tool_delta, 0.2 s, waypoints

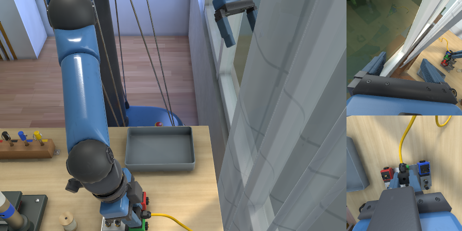R -80 647 291, 26 97 1, 2 0 -100, 27. L 198 443 697, 34 67 -66, -84 -9 -53, 94. Camera 743, 1 73 68, 100 -1 0

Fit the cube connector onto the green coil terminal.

R499499507500500500473 L500500500
